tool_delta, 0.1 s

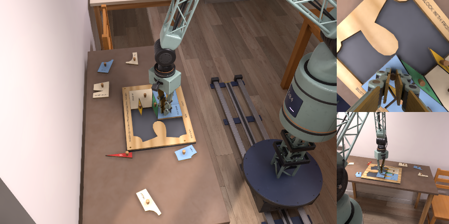R -14 1070 996, 0 100 0, -75 0 66, 12. Camera 1123, 0 74 68, 100 0 0

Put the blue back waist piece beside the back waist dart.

R500500505501499502495
